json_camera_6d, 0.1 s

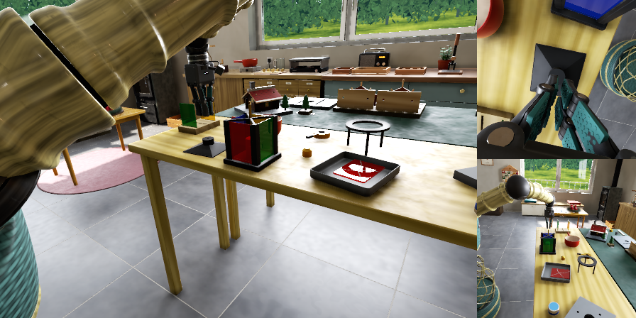R -112 -160 922, 8 92 38, -62 34 -71, 8. Camera 334, -7 -92 -38
{"arm": {"position": [-0.112, -0.160, 0.922], "rotation": [0.783, 0.178, -0.596, -0.617, 0.341, -0.709], "gripper": 0.008}}

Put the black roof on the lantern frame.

{"arm": {"position": [-0.110, -0.144, 0.929], "rotation": [0.783, 0.183, -0.594, -0.617, 0.345, -0.707], "gripper": 0.009}}
